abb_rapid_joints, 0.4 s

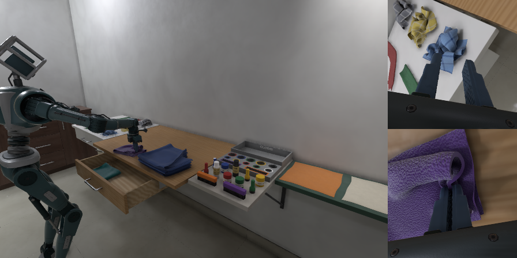R joints 64 49 -78 75 -102 72 25, 537 -322 852, 8 9 -99, 0 -100 -9, 3. L joints 105 81 -129 138 16 -44 -167, 443 261 1003, 79 -19 -58, -61 -29 -74, 29. Torso joints 443. Base. Camera -189 -1526 1403, 71 64 -29, 66 -75 -1
T_ROB_R: MoveAbsJ [63.9,48.7,-77.7,74.5,-101.6,72.0,24.8], vmax, fine, tool0;
T_ROB_R: g_MoveTo 2.9;
T_ROB_L: MoveAbsJ [104.6,80.9,-128.8,137.7,16.2,-43.8,-166.6], vmax, fine, tool0;
T_ROB_L: g_MoveTo 28.7;
Set_torso [442.7];
Set_base [0.0,0.0,0.0];

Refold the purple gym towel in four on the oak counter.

T_ROB_R: MoveAbsJ [65.2,44.9,-77.4,67.5,-101.1,72.6,21.4], vmax, fine, tool0;
T_ROB_R: g_MoveTo 0.0;
